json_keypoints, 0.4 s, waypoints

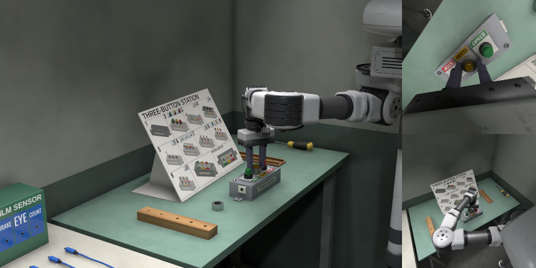R 595 55 80, 0 0 -100, 49 87 0, 33. Camera -208 1552 675, 54 -80 -28, -83 -56 -1
{"arm": {"points": [595.9, 54.2, 199.7, 582.4, 31.2, 79.7, 608.3, 77.9, 79.7]}}

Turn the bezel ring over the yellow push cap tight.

{"arm": {"points": [595.7, 54.1, 199.7, 569.9, 31.6, 79.7, 620.7, 77.4, 79.7]}}
